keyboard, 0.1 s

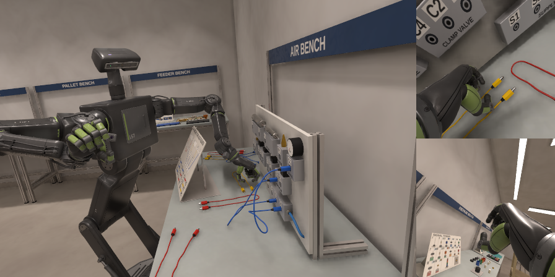R -235 136 526, 72 31 -62, 12 -94 -32, 14, tips 18 26 106, 17 68 108, 6 43 74, -10 40 66, -22 39 60. L 140 531 1106, 2 100 -8, -99 3 14, 16, tips 17 -25 106, 17 -69 108, 6 -43 74, -10 -41 66, -21 -39 60. Base. Camera 554, -3 25 97, 99 11 0

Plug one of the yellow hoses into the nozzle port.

L> d1 f1 w1
